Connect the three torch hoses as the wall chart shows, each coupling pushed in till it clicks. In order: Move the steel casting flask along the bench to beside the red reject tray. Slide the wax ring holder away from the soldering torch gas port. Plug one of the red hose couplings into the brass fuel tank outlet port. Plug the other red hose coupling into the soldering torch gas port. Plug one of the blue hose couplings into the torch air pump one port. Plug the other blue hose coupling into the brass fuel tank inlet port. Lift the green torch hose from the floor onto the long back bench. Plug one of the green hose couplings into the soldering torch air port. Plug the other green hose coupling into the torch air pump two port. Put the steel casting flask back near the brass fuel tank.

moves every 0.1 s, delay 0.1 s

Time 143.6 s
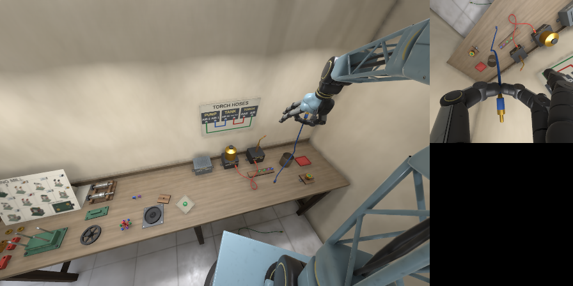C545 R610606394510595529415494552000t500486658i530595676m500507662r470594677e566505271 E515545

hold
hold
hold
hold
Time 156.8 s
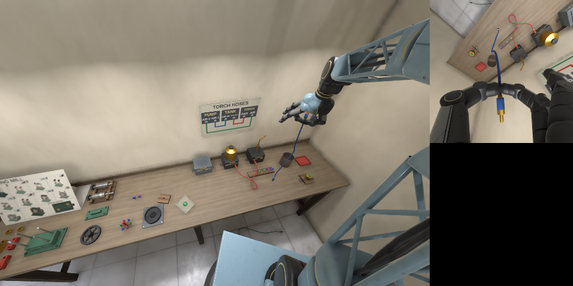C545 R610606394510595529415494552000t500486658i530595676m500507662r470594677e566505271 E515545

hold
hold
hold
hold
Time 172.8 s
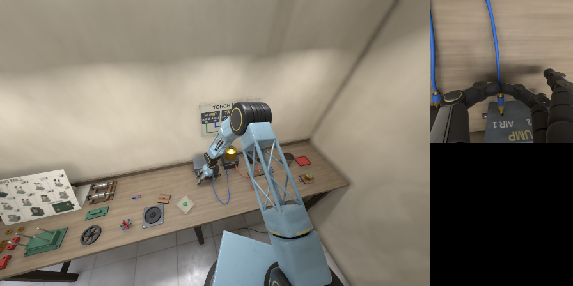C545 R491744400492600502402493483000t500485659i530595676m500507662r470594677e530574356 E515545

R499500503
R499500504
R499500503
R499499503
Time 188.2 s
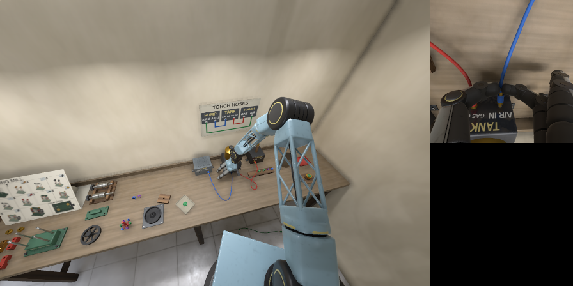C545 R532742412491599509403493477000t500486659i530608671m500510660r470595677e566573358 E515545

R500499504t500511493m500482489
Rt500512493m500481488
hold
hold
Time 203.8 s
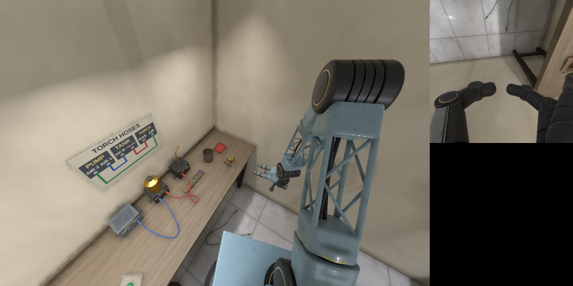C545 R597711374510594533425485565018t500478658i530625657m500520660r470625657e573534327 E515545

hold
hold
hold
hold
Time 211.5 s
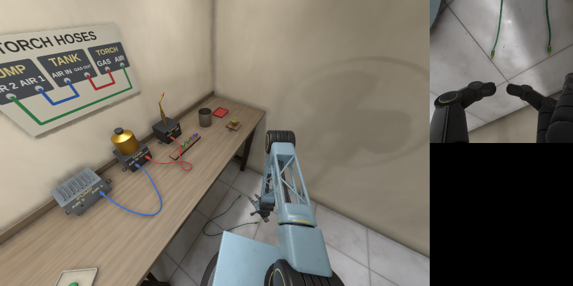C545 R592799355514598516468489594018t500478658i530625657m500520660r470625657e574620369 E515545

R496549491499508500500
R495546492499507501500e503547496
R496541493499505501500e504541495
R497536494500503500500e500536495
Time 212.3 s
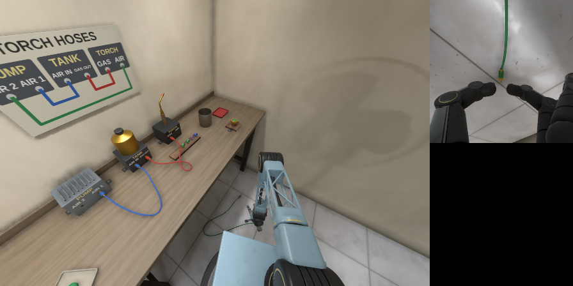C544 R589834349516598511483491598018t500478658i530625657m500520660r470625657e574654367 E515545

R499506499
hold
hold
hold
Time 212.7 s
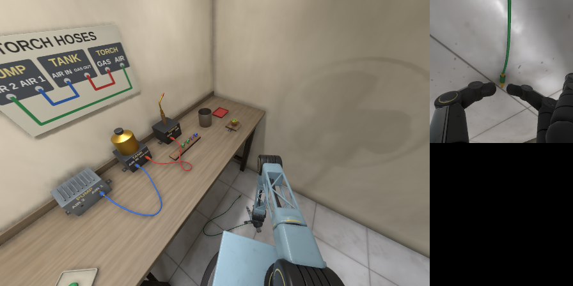C545 R589838348516598512483491598018t500478658i530625657m500520660r470625657e573658366 E515545

R498508502500502500500
R496516504500504500500
R495520505500504500500
R496519504500504500500
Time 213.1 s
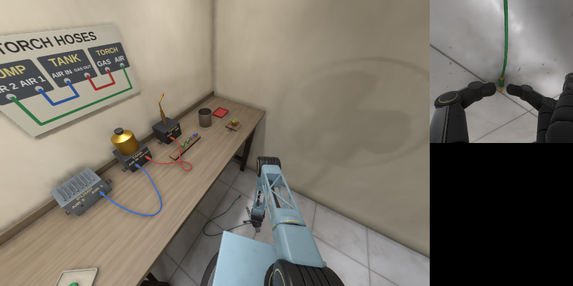C545 R588842349516598511486491599018t500478658i530625657m500520660r470625657e572661365 E515545

R497517502
R498514501
R499510501
R500507500
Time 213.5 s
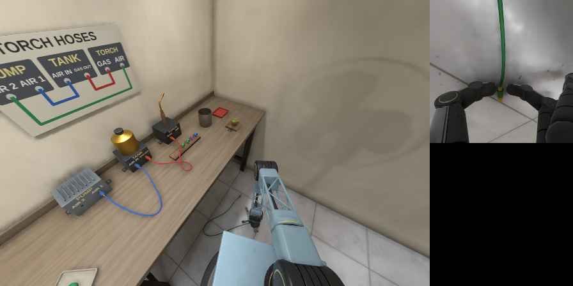C545 R586849351516598510489491599018t500478658i530625657m500520660r470625657e570667364 E515545

R500504500
hold
R500500500
hold
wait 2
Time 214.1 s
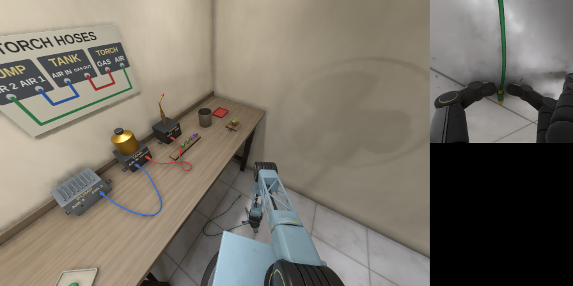C545 R586851351516598510489491599018t500478658i530625657m500520660r470625657e570669363 E515545

R501500500
R501501500
R502502500
R500500500
hold
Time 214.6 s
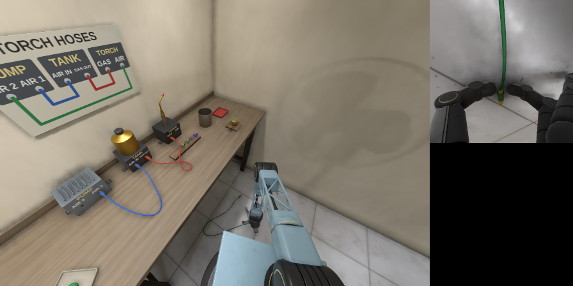C545 R587851351516598510489491599018t500478657i530625657m500520660r470625657e570670363 E515545

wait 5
Rt500503500m500496500
Rt500504500m500495500
Rt500504500m500495500
Rt500504500m500495500
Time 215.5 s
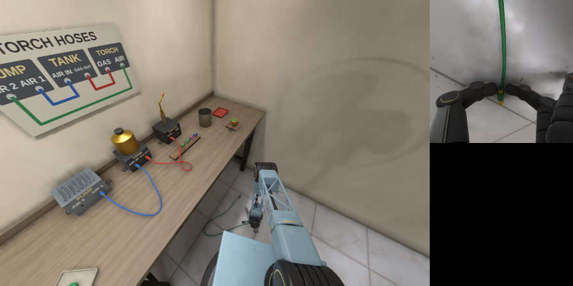C545 R587851351516598510489491599012t500481658i530625657m500516660r470625657e570669363 E515545

Rt500503500m500495500
Rt500503500m500495500
Rt500504500m500495500
Rt500504500m500495500
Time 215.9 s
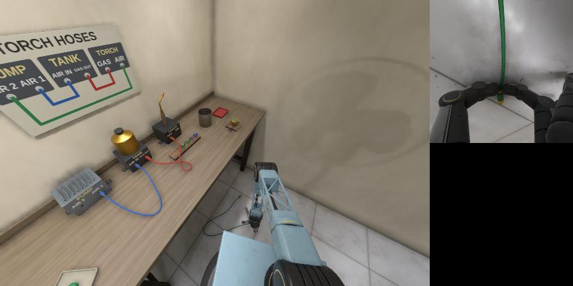C545 R587851351516598510489491599003t500484658i530625657m500511660r470625657e570669363 E515545

Rt500499500m500495500
Rm500494499
R500501500t500504498i500499501m500494496r500499500
Ri500496504r500497502
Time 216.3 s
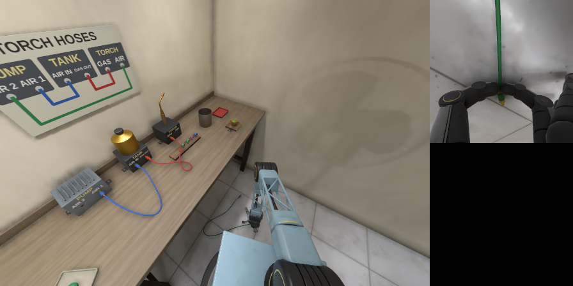C545 R587851351516598511489491599001t500483658i530625657m500508661r470624657e570669363 E515545

Ri500494505m500495496r500496504
Ri500495504r500494505
Ri500497502r500493505
Rr500494504
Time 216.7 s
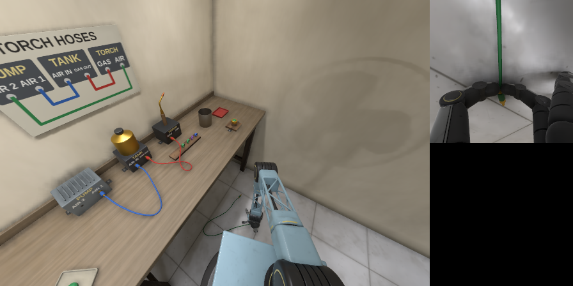C545 R587851351516598510489491599001t500485658i530616665m500509661r470619662e570669363 E515545

Rr500496503
Ri500505496r500499501
hold
Rr500501500
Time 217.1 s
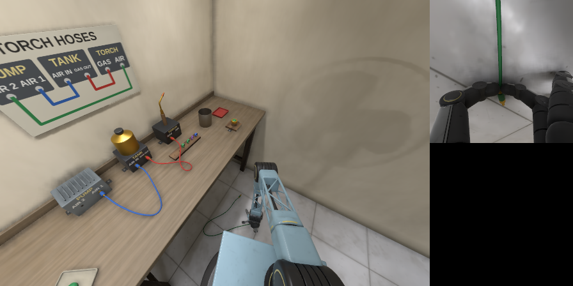C545 R587851351516598510489491599001t500485658i530614666m500509661r470614665e570669363 E515545

Ri500505496
hold
Rr500502498
Rr500503497
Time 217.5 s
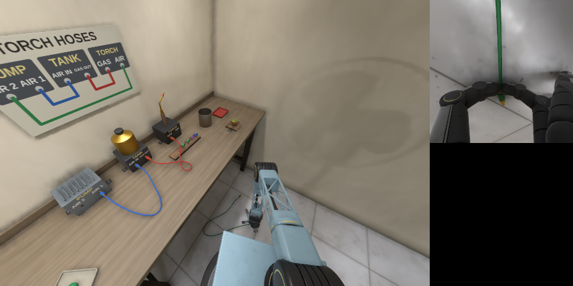C545 R587851351516598510489491599000t500485658i530617664m500509661r470615665e570669363 E515545

Rr500502498
Rr500499501
hold
hold
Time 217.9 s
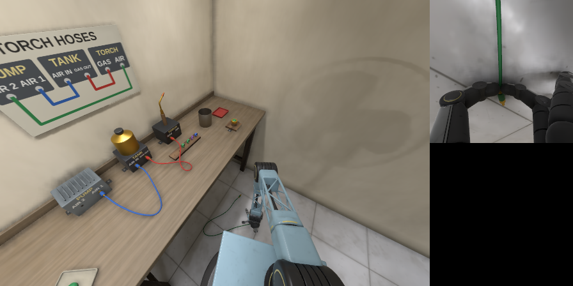C545 R587851351516598510489491599000t500485658i530617664m500509661r470617663e570669363 E515545

Rr500499500
Rr500501499
Rr500500499
hold
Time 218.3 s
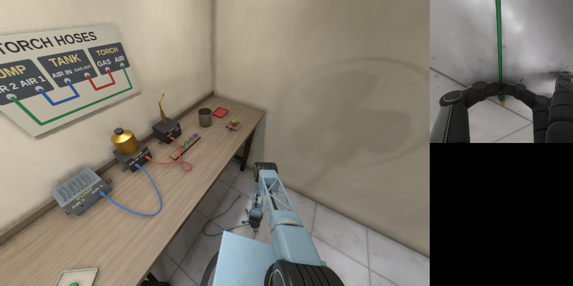C545 R587851351516598510489491599000t500485658i530617664m500509661r470616664e570669363 E515545

hold
hold
hold
hold
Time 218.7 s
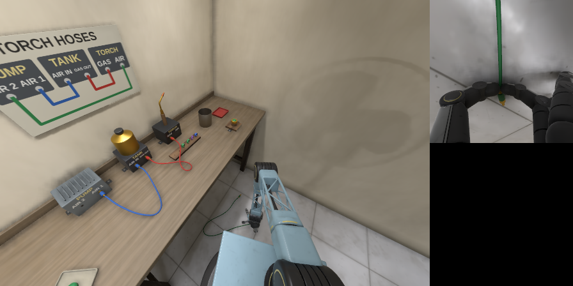C545 R587851351516598510489491599000t500485658i530617664m500509661r470615664e570669363 E515545

Rr500500501
hold
hold
hold
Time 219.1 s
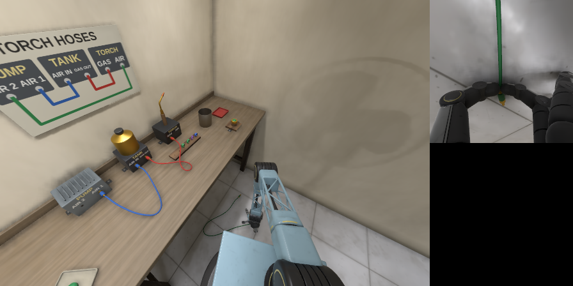C545 R587851351516598510489491599000t500485658i530617664m500509661r470616664e570669363 E515545

hold
hold
hold
hold
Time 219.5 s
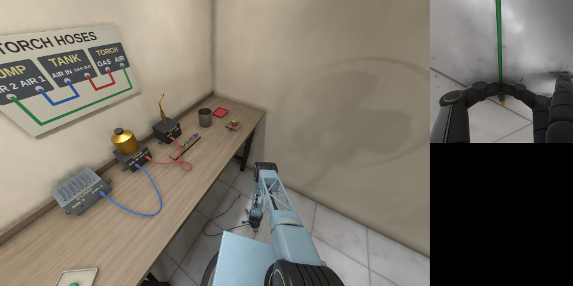C545 R587851351516598510489491599000t500485658i530617664m500509661r470615665e570669363 E515545

hold
hold
hold
hold
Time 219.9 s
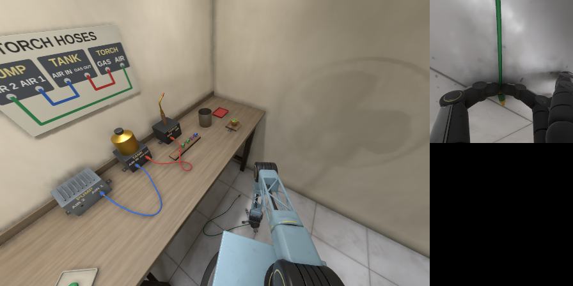C545 R587851351516598510489491599000t500485658i530617664m500509661r470615665e570669363 E515545

hold
hold
hold
hold
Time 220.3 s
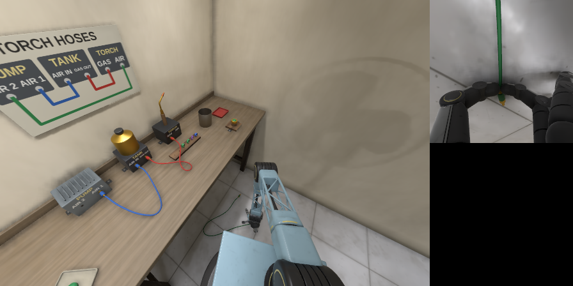C545 R587851351516598510489491599000t500485658i530617664m500509661r470615665e570669363 E515545

hold
R500494500
R499487500
R500478502
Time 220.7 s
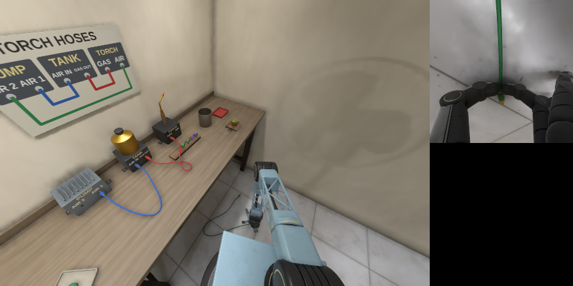C545 R587849350516598510489491599000t500485658i530617664m500509661r470615665e570669363 E515545

R500471501i500501499r500499500
R501462504500498500500r500498501
R502457505500495501500i500500499r500497502
R502453508500492502500
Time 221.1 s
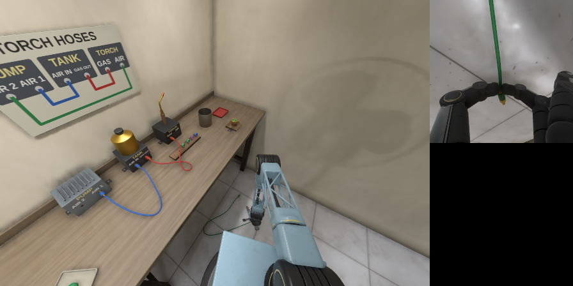C545 R587835352516598511487491599000t500485658i530615665m500509661r470614666e571657366 E515545

R503451510500491502500
R503451511500491502500i500505496r500501500
R503451510500491502500r500501499
R503451511500491502500i500507495r500501499
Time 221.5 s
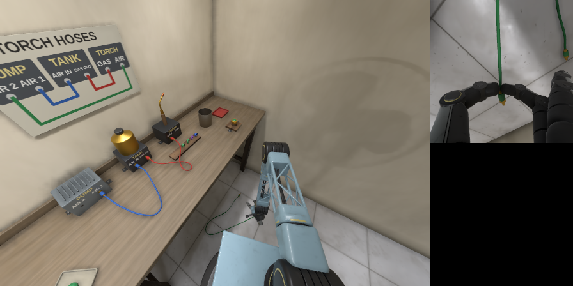C545 R588814356511598514474490596000t500485658i530613667m500509661r470614666e575636369 E515545

R503452511500491502500r500503497
R503453510501491501500r500502498
R503456509501492501500
R503461508500494501500i500501499
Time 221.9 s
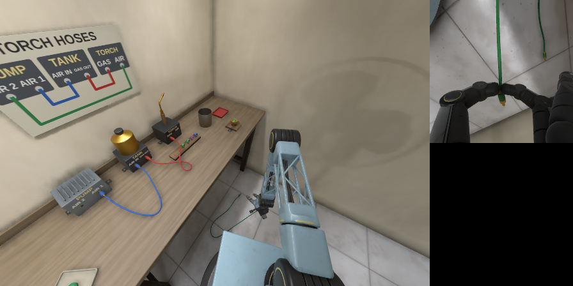C545 R589794360508598516462488592000t500485658i530618663m500509661r470615665e579614368 E515545

R503467507500495501500r500501500
R501473507500497501500
R501480505i500499501
R501489503i500498501
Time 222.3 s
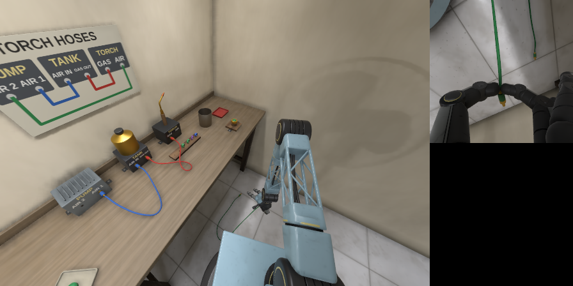C545 R589780363505598517456487589000t500485658i530619662m500509661r470616664e581599365 E515545

R500497500500500500500i500499501
R500500500
Ri500499501r500500499
Ri500501499
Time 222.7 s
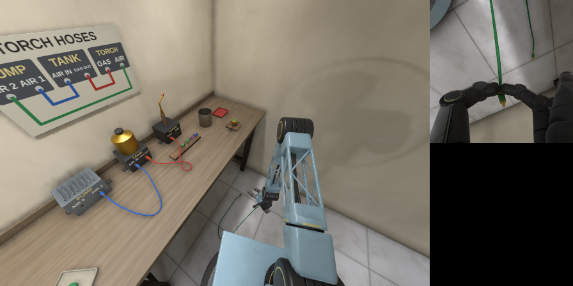C545 R590778363505598517456487589000t500485658i530618663m500509661r470616665e582596364 E515545

Rr500500499
hold
Ri500499501
Rr500500501
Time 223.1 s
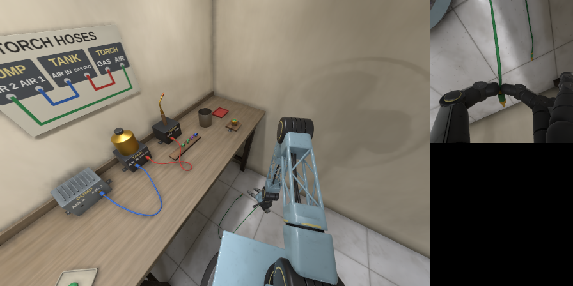C545 R590779363505598517456487589000t500485658i530619662m500509661r470615664e582596364 E515545

Ri500499501
Ri500501499
R500499500
R500496500e505496499
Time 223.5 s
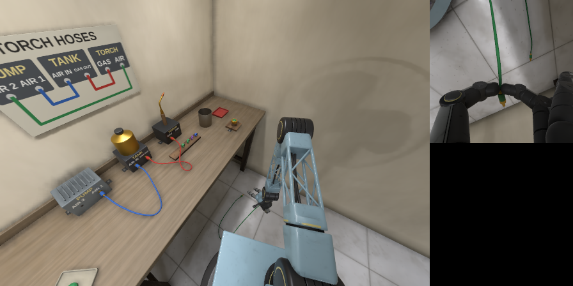C545 R590779363505598517456487589000t500485658i530618663m500509661r470615665e582596364 E515545

R500493500e505493499
R500490500e502490500
R499487500e500487500
R500483500e500483500
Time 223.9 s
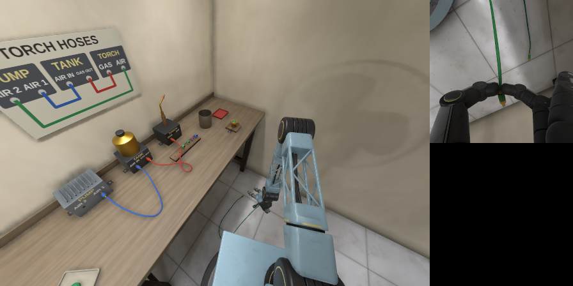C545 R590779363505598517456487589000t500485658i530617664m500509661r470615665e583597364 E515545

R500481500e500481500
R500478500e500478500
R500475500i500501499r500498501e500475499
R500473500e500473498
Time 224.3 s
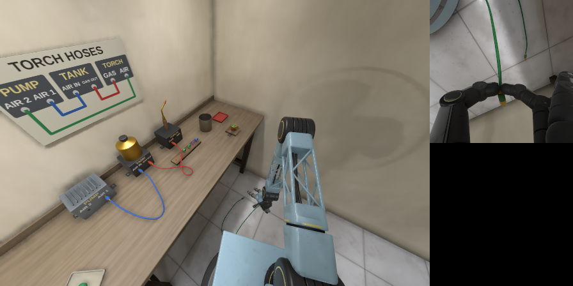C545 R590778363505598517456487589000t500485658i530616664m500509661r470615665e583597364 E515545

R500477500i500501499r500497502e500477499
R500480500i500501499r500497502e500480500
R500481500r500497502e500481500
R500481500e501482500
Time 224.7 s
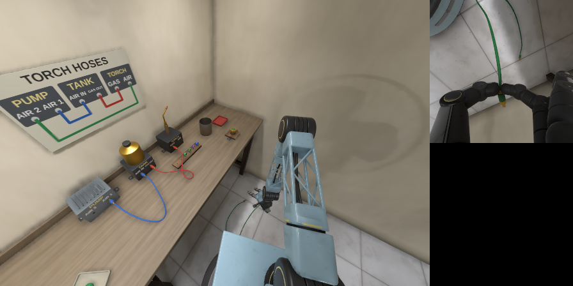C545 R590777363505598517456487589000t500485658i530613667m500509661r470611667e582595363 E515545

R500479499e501479500
R500478500r500499501e500478500
R500479500e500479500
R500480500e500480500
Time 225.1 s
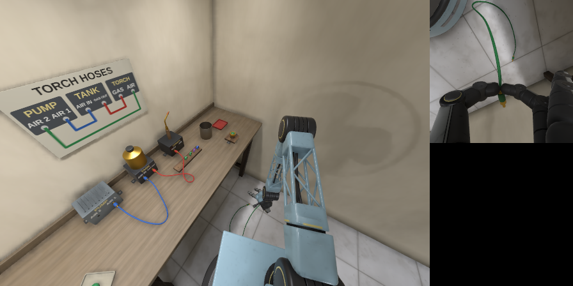C544 R590777363505598517456487589000t500485658i530612668m500509661r470610668e583595363 E515545

R500480500e500480500
R500480500e500480500
R500480500e501480500
R500478500e501478500
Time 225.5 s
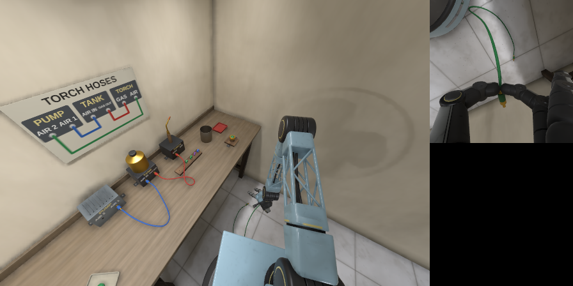C545 R590777363505598517456487589000t500485658i530612668m500509661r470610669e582595363 E515545

R500478500e500479500
R500480500e500480500
R500480500e500481500
R500478500e500478500
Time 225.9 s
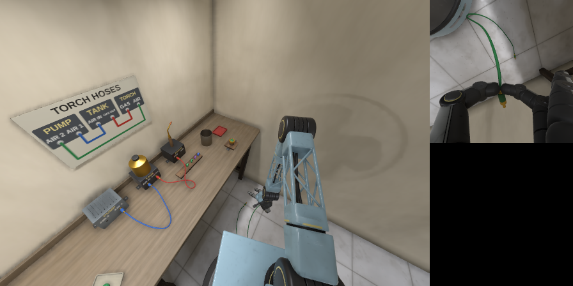C545 R590777363505598517456487589000t500485658i530612668m500509661r470610669e583595363 E515545

R500478500e500478500
R500480500e501480500
R500479500e501479500
R500478500e500478500
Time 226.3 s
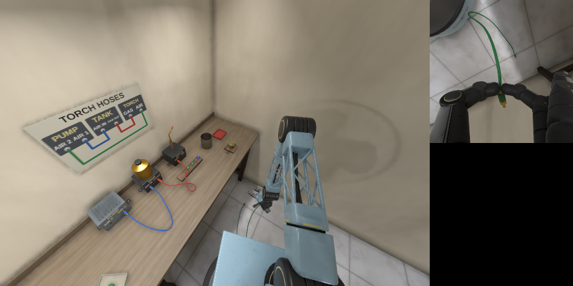C545 R590777363505598517456487589000t500485658i530612668m500509661r470610669e583595363 E515545

R500477499e500478500
R500478499e500478500
R500477500e500477500
R500478501e501478500
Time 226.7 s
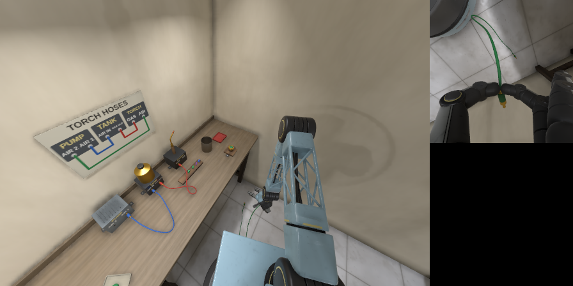C545 R590777363505598517456487589000t500485658i530612668m500509661r470610669e582595363 E515545

R500478500e501478500
R500477500e500477500
R500476500e500476500
R500477500e500477500
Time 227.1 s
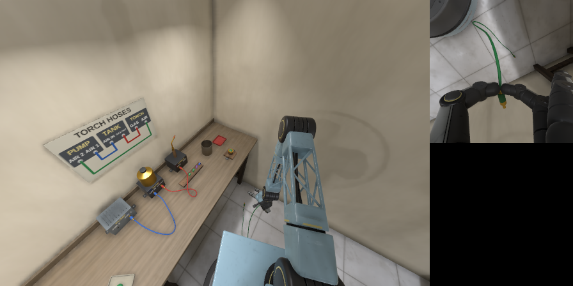C545 R590777363505598517456487589000t500485658i530612668m500509661r470610669e583595363 E515545

R500479499e501479500
R500479500e501479500
R500478500e500478500
R500477500i500505496r500501499e500477500
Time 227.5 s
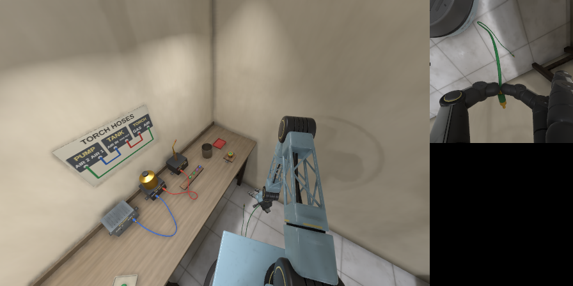C545 R590777363505598517456487589000t500485658i530612668m500509661r470610669e583595363 E515545

R500478500r500502498e500478500
R500480500t500504498i500506495r500503498e500480500
R500483500i500504497m500493496r500501500e501483500
R500485500t500505498i500502498r500496503e501485501
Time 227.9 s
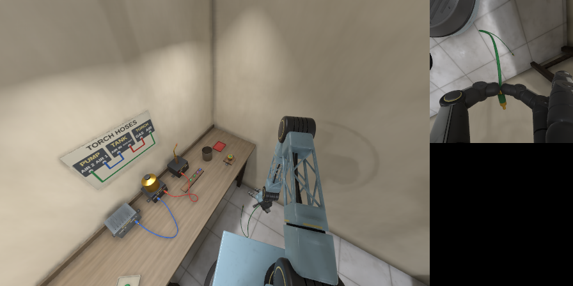C545 R590777363505598517456487589000t500485658i530613667m500509661r470612667e582595363 E515545

R500488500t500505497i500500499m500492495e500488501
R500492500t500506497i500498501m500491495e500492501
R500496500i500499500r500495503e500496500
Ri500501499r500494503e499497500
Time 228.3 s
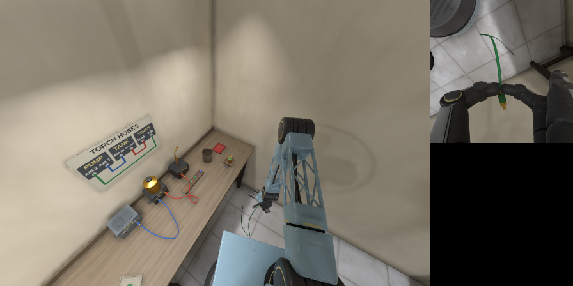C544 R590779363505598517456487589000t500486658i530607671m500508661r470608670e583596364 E515545

Ri500502498r500494503
Rr500495503
Ri500504497r500494503
hold
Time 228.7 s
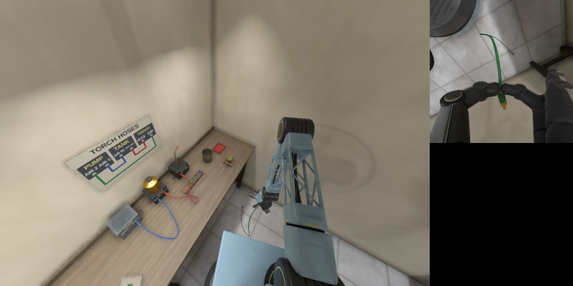C545 R590779363505598517456487589000t500486658i530603674m500509661r470601674e582596364 E515545

Rr500497501
Rr500497501
hold
hold
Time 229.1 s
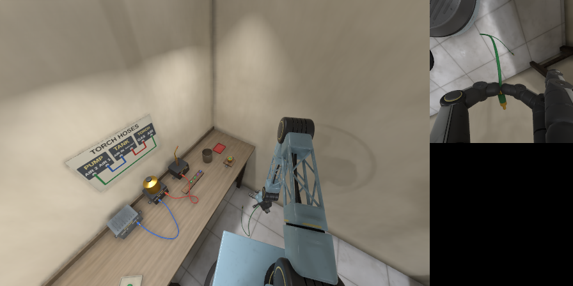C545 R590779363505598517456487589000t500486658i530602674m500509661r470595676e582596364 E515545

hold
R500498500
R500495500e502495499
R500491499e502491500
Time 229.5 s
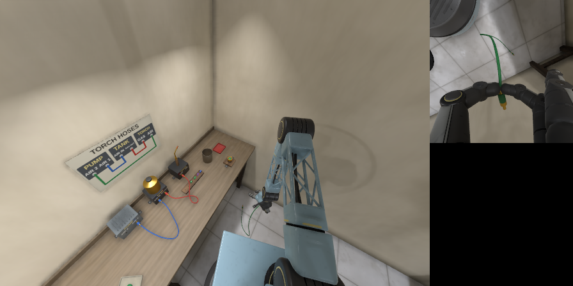C545 R590778363505598517456487589000t500486658i530602674m500509661r470595676e582596364 E515545

R500487499e501488500
R500484500e500484500
R500481500e500481500
R500477500m500490494e500477500
